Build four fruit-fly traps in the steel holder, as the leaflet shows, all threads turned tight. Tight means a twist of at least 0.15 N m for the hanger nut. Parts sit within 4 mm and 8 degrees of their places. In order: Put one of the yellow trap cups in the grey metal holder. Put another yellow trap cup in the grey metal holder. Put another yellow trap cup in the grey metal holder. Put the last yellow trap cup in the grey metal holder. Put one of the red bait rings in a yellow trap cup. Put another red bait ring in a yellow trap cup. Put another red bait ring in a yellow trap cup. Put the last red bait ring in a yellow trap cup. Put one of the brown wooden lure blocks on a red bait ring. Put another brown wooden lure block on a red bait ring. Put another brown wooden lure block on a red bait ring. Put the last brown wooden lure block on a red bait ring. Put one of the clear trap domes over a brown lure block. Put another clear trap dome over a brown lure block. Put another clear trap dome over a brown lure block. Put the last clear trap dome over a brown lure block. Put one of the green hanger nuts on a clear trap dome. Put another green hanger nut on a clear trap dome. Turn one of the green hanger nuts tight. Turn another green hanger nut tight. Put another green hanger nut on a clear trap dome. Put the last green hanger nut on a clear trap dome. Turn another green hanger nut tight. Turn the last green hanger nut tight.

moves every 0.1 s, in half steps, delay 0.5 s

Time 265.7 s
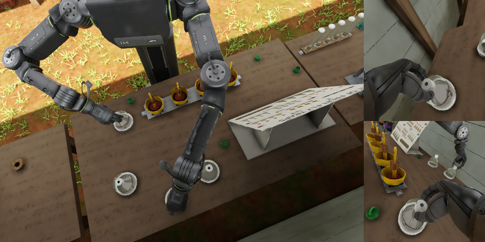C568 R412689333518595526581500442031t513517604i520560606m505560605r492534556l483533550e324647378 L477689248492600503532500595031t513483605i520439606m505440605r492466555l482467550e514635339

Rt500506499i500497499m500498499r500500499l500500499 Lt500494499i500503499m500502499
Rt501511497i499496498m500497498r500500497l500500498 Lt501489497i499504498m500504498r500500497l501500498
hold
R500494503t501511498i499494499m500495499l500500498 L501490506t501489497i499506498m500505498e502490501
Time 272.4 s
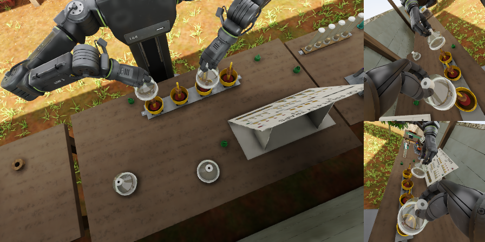C568 R450646350504595531599500485021t513521605i521553606m506555606r491536547l482535543e354630339 L509646367496600505581500558021t513480605i520447606m506446606r491464548l481465543e571617436

Lr500500501l501500501
R499500502
hold
hold
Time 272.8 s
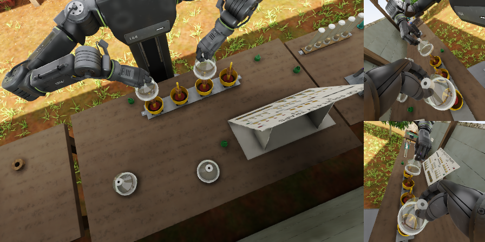C568 R450648350504595531599500485021t513521605i521553606m506555606r491536547l482535543e354631339 L508647373496600506585500552021t513480605i520447606m506446605r491464547l481465543e571619440

R502516501498500499500 L497516500498500499500
R503534502496500499500 L498536499497500498500
R502562501 L497564500
R502580501 L499582502
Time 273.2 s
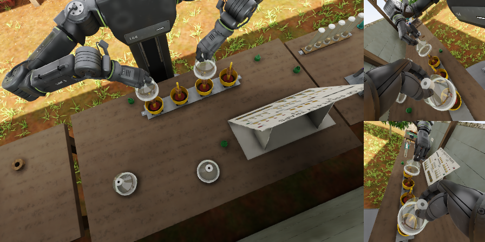C568 R450648350504595531599500485021t513521605i521553606m506555606r491536547l482535543e354631339 L508648373496600507585500552021t513480605i520447606m506446606r491464548l482465544e571619440

R500590500 L499590502t502490498m500504498
R499586502 L499586502t502489498
R498574503 L499572502i499506498m500505498
R498558503 L499558504r500500499l500500499
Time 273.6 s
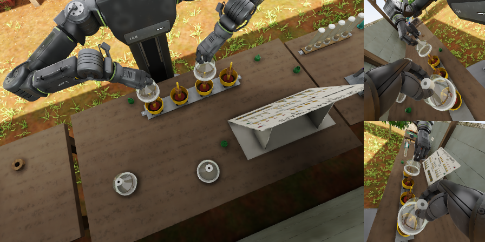C568 R450653350504596529599500485021t513521605i521553606m506555606r491536547l482535543e354633339 L508653372496600506585500552021t513480605i520447606m506446606r491464548l482465544e572620441

R499548502 L499548502
R499542502 L499542502t501490498m499504499
R499534502 L499532502t501492498i499504499m499503499e501502496
R499524502 L499522502r500500501l500500501
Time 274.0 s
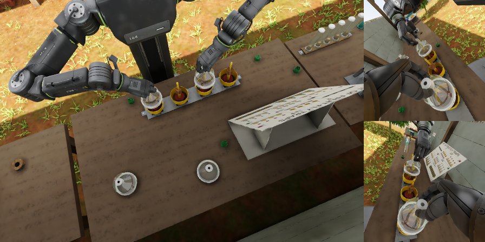C568 R451669350504596529599500485021t513521605i521553606m506555606r491536547l482535543e352639342 L508669372496600506586500552021t513480605i520447606m506446605r491464548l482465544e572625442

R499512502 L499512502t501491498
hold
hold
hold
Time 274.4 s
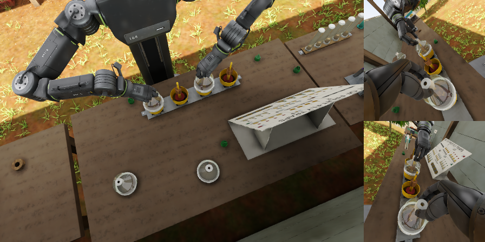C568 R451676350504596529599500485021t513521605i521553606m506555606r491536547l482535543e351642343 L508676372496600506586500552021t513480605i520447606m505446605r491464547l482465543e572627441

Rt500508499i499496499m500496499 L499498502t501494499i499504499
R499496502t500503500i500499500m500499500 L499496502t500498500i500501500m500501500
R499492502t500499500i500501500m500501500 L499492502t500501500i500499500m500499500
R499488502i500501500m500501500 L499486502t500501500i500499500m500498500
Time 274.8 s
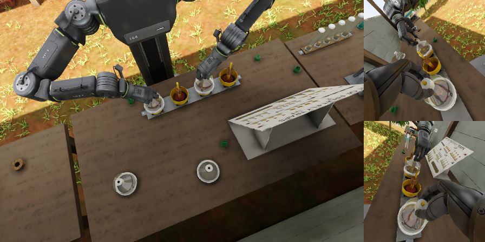C568 R451677350505596529599500485021t513521605i521553606m506555606r491536547l482535543e351643343 L508677372497600505586500552021t513480605i520446606m505446605r491464549l481465544e572626441

R497478498t500498500i500502500m500502500 L500476497t500502500i500498500m500498500
R495470489500502500500t500498500i500503500m500503500 L500468490500496500500t500502500i500497500m500497500
R489468468498506499500t500495500i500507500m500506500r500499501l500500501 L504464463500490500500t500505500i500493500m500493500r500500501l500500501
R480474442497508500500t500491499i499512499m500510499r500499504l501498502e485476504 L507468434500482500500t500509500i500488500m500489500l501502502
R470490413494512501500t500488499i499514499m500513499r500499503l500498504 L508482401500474500500t500511500i500486500m500487500r500503503l500501502
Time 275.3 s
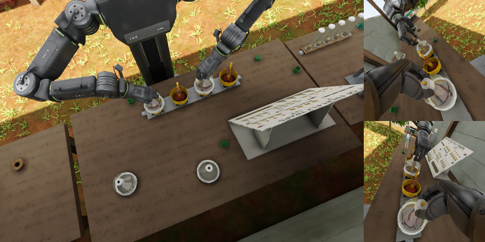C568 R451677350504596529599500485023t513519605i521554606m506556606r491536547l482535543e351643343 L508677372497600505586500552024t513481605i520445606m505445606r491464549l481465544e572626441

R463504393494514501500t500492499r500499506l500499503 L509496379500466500500t500507499i500490499r500502503
R458514382493516503500t500496500l500500502 L510508368500462500500r500501503l501501502e486498402
R456518379492518501500 L508514364500460500500r500500502l501501503e478500399
R457518377490518503500r500500502l500500501 L506514363498460499500r500500502e472498397
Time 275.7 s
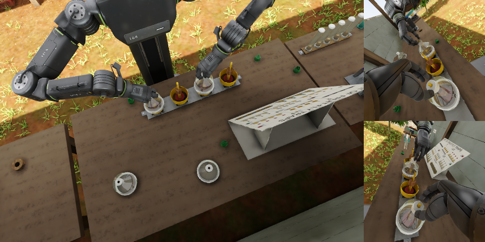C568 R450672346505596528599500483031t513516605i521559606m506560606r491535548l482535543e350640343 L508672369496600505584500555032t513485605i520440606m505440606r491464549l481465545e572625437

R458516375490520503500l500500501 L504516361497460500500r500500502e465500397
R460514376490520503500l500500501 L504514361497460500500l500500501
R460512376490520503500l500500501 L503514360497458500500r500500501
R460510376490520503500l500500501 L503514360498458499500r500500501l500500501
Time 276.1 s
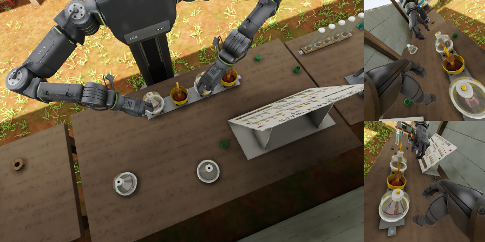C568 R443673326507597525597500474053t513506604i520571605m506572605r492534554l482533547e347638345 L510672346495600506570499572052t513493604i520428605m505429606r492466553l482467548e569625422

R461508375489520505500l501500501 L501514359498458499500
R461506375489522505500l501500501 L500510361498458499500
R463502379489522505500 L498508364497458500500e415500401
R466498388489522505500l500500501e541494473 L496502373497460500500e411500408
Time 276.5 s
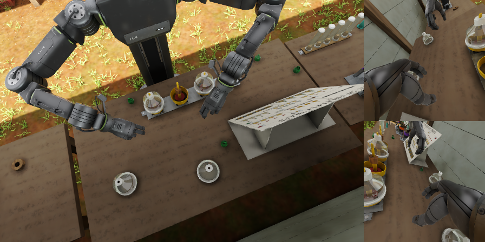C568 R436676307507598520594500465053t513506604i520572605m506572605r492534555l482533548e349638344 L511674325493600505554500584052t513493604i520428605m505428606r492466555l482468549e563625404

R470494401489520505500 L494498383496464499500
R477494418491518506500 L493498402497470498500
R483498434492516504500 L494502422497476498500
R491504454495512504500 L495510448498482499500
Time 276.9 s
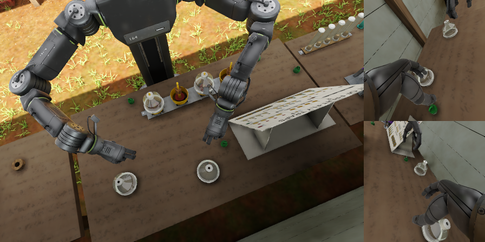C568 R429677283507599514588500453053t513506604i520572605m506572605r492534555l482533549e354639341 L510676298492600504530499595052t513493604i520428605m505428606r492466555l482468550e551626387

R497510473496508502500 L499514470498488499500
R500508490 L500512486
R501504498
hold
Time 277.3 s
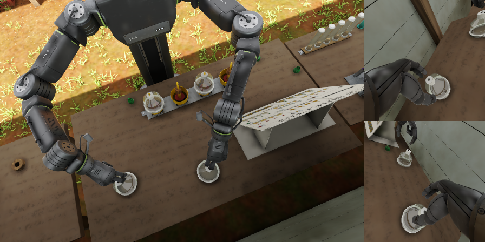C568 R424677267506599509582500443053t513506604i520572605m506572605r492534555l482533550e360638337 L509676280491600502512499599052t513493604i520428605m505428606r492466555l482468550e535626375

hold
hold
hold
L501498506
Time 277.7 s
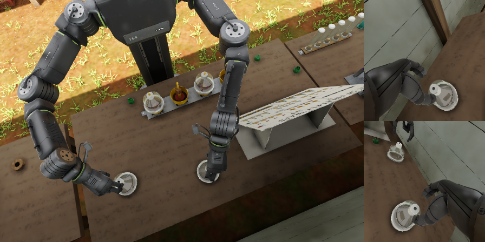C568 R423679263506600508580500441053t513506604i520572605m506572605r492534555l482533550e362639336 L509678275492600501507500600052t513493604i520428605m505428606r492466555l482468550e530628372

R504498505 L503498507
hold
hold
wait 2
R500510503t500506500i500495500m500495500 L502512504t500493500i500505500m500505499
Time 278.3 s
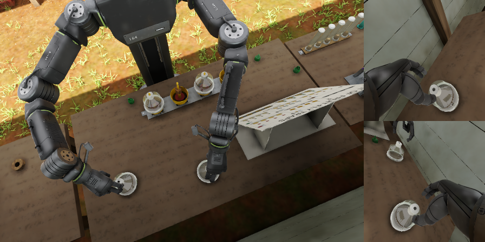C568 R423679263506600507580500441053t513506604i520572605m506572605r492534555l482533550e362639336 L509678275492600501507500600052t513493604i520428605m505428606r492466555l482468550e530628372

R503522502 L502526504499498502500
R503536502499498502500i500495500m500495500 L503540507t500494501i500505500m500505500
R503544502t500504500i500495500m500495500 L503546507t500495500i500505500m500505500
R503542502t500504500i500495500m500495500 L502544504i500505500
R502534504i500495500m500495500 L501538506t499496500i500505500m500505500
